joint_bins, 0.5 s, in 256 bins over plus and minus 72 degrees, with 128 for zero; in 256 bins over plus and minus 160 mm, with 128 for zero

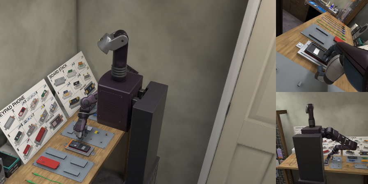R joints 24 55 -64 108 86 -52 -53, 283 -125 893, -20 3 -98, 2 100 2, 8, tips 14 25 91, 15 54 91, 6 37 62, -8 34 55, -18 33 50. Torso joints 829. Base. Camera -373 1086 2077, 25 -81 -53, -93 -34 9

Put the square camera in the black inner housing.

110 156 132 132 149 140 101 26 128 128 128 128 128 128 128 128 128 128 128 128 128 128 128 128 128 128 128
